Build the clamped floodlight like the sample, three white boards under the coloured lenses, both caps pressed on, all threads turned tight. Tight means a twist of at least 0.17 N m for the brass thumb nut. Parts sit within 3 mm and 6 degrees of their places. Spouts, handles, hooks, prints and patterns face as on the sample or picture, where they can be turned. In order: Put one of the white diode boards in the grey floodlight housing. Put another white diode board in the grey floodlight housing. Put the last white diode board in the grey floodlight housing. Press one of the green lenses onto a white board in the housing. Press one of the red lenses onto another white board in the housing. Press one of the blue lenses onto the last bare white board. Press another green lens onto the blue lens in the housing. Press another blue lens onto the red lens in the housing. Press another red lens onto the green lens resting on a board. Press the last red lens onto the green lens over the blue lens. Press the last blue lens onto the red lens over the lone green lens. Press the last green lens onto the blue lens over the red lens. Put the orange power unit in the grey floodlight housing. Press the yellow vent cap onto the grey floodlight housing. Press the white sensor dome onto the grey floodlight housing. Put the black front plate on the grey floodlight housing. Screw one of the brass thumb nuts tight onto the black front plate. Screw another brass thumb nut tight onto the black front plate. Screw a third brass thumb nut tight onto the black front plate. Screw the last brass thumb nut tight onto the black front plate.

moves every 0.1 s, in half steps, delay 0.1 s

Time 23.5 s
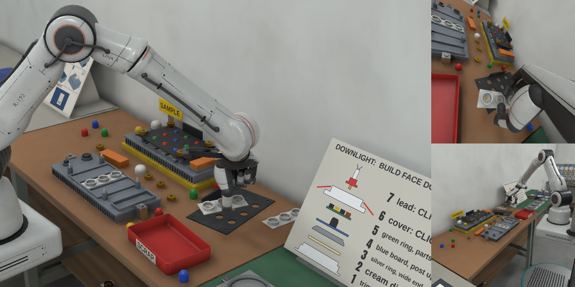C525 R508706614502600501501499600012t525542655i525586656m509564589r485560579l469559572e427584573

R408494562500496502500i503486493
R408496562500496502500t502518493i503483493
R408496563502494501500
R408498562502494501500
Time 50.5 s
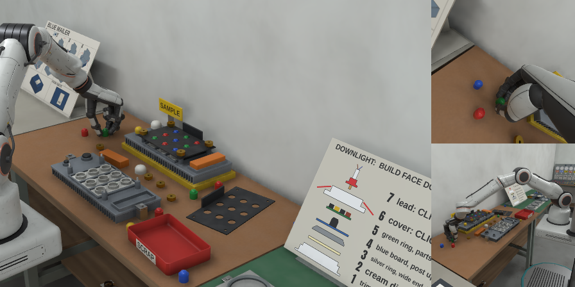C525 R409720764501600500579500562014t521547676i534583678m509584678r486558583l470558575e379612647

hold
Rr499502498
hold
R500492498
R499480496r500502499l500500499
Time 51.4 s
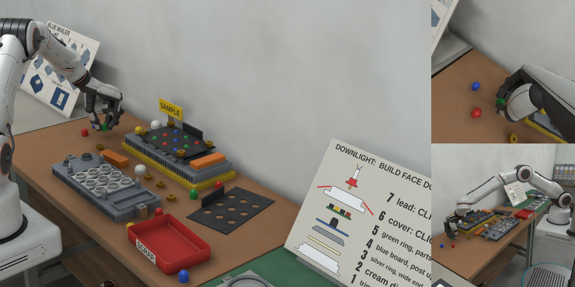C525 R409712762501600500579499561014t521547676i534583678m509584678r486561580l469559572e378607644

R497456404500504500500
R497472394498506500500
R496484390498506500500
R496492392498506500500
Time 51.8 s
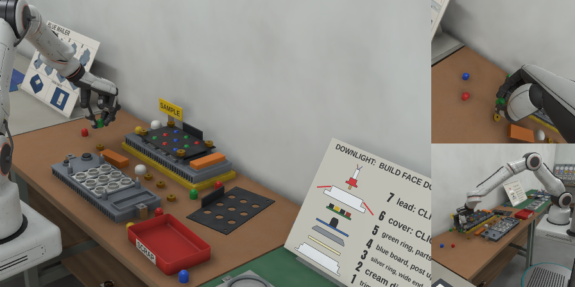C525 R408703743501600501581499558014t521547676i534583678m509584678r486561580l469559572e377589629

R497496387496506501500
R496498390496506501500
R498498389496506501500
R497500387496506501500
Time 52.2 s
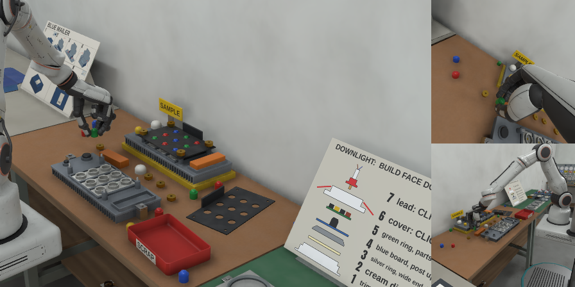C525 R407702720501600501584499555014t521547676i534583678m509584678r486561580l469559572e376578614

R498500389498506499500
R496500390498506499500
R496500392496506501500
R498504389496506501500
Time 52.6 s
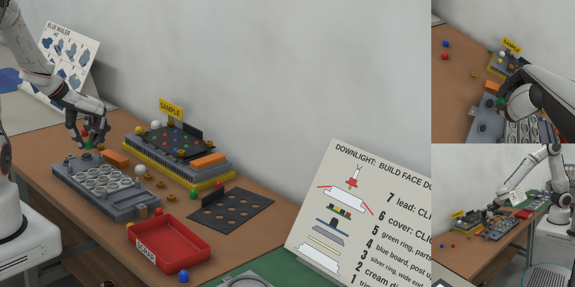C525 R406702696501600502586498551014t521547676i534583678m509584678r486561580l469559572e375570597

R498508398498506500500
R497512410
R499518436496502501500
R500522465t502510497
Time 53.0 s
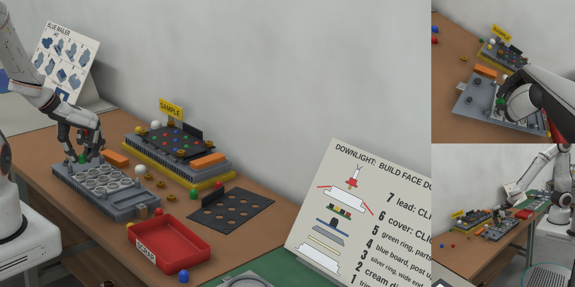C525 R406704674501600502588498548014t521547676i534583678m509584678r486561580l469559572e374566582

R499518488
hold
hold
hold
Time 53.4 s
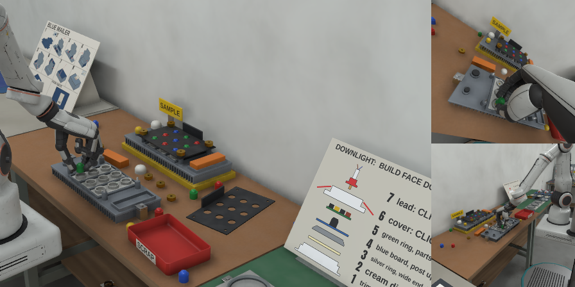C525 R405707670501600500588499548014t522547676i534583678m509584678r486561580l469559572e374566581

R501500498
R500504498
R498506499
R500508498
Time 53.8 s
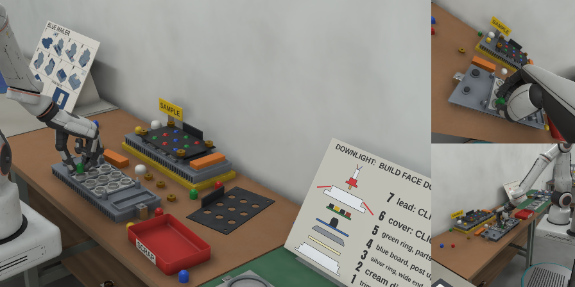C525 R405708670501600500588500548014t522547676i534583678m509584678r486561580l469559572e374566582

R500508498
R502508500
R502508500
R500508498
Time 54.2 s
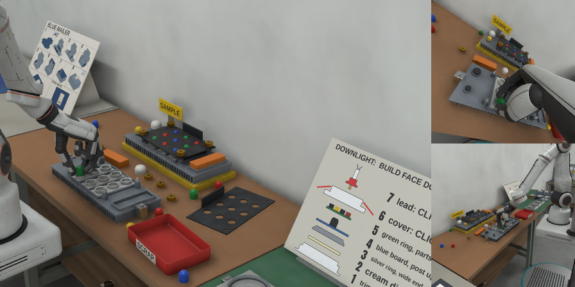C525 R405710670501600500588500548014t522547676i534583678m509584678r486561580l469559572e374567584

R500508498
R500508498
R500508498
hold
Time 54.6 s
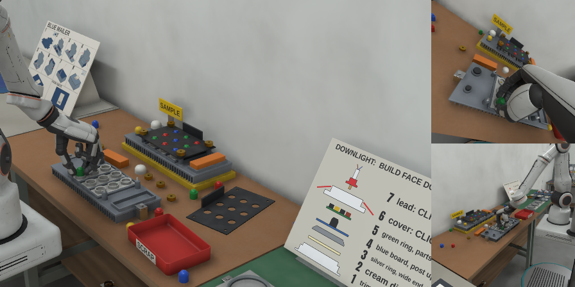C525 R405711670501600500588499548014t522547676i534583678m509583677r486561580l469559572e374567586

Rt500510498m500497500
hold
hold
Rt500505498i499497499m500499500
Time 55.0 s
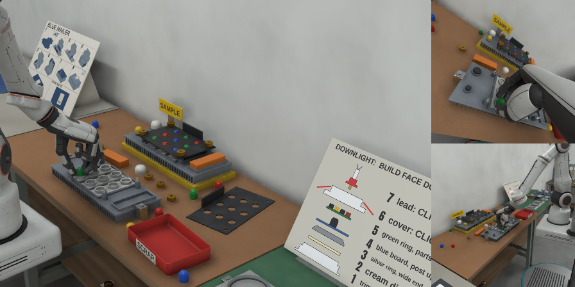C525 R405711670501600500588499548014t522547677i534583678m509583677r486561580l469559572e374567586

R499506496t500500499i500501500m500499500
Rt500499500m500501500
R499502496t500499500i500502500m500502500
R499494496t500498500i500502500m500503500
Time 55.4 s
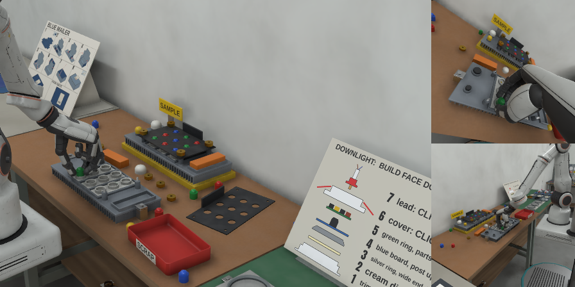C525 R405711670501600500588499548017t522545676i534583678m509583676r486561580l469559572e374567586

R500482500t500498500i500503500m500504501
R498464517t500498500i500503500m500503500
R495452538t500498500i500505500m500503501r500498503l501498503
R492460568t500498500i500506500m500505501r500497505l500498505
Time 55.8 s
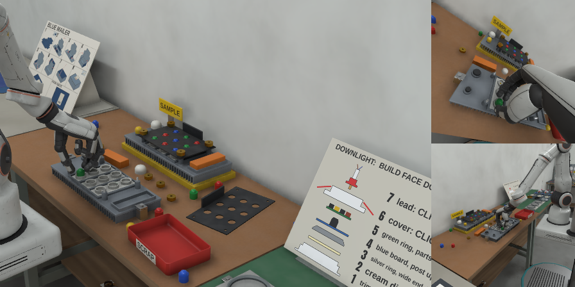C525 R405707671501600500588499548022t522543676i534586678m509587677r486561580l469559572e374567583

R487476592r500497510l502496506
R484488603l501498507
R485490607t500499500l501500505
R485494607r500500503l500501504
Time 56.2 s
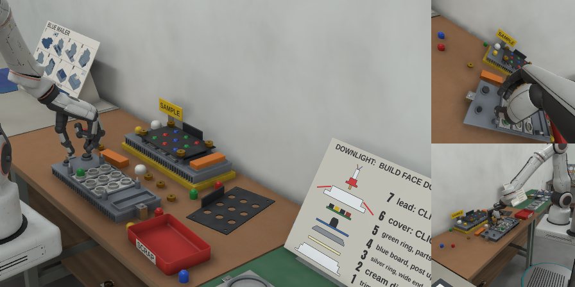C525 R402701690501600499588500547029t522541676i534592678m509592678r486558589l470555579e374569593

R485496607r500500503l501500503
R485496607
R486496604r500499502l501500502
R486498604l500500501
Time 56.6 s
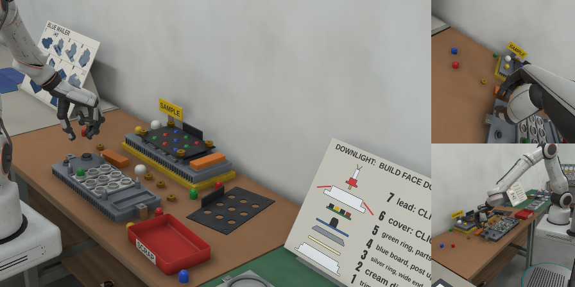C525 R399700714501600499588500547030t521541676i534592678m509592678r486558592l470555583e373576611

R484498605
R484498605
R484500605
R484506605
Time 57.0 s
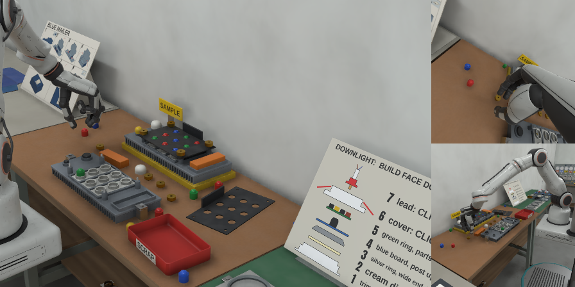C525 R395700737501600498588500547030t521541676i534592678m509592678r486557593l470555584e371587627

R485514600
R488524585
R493532564
R496530536
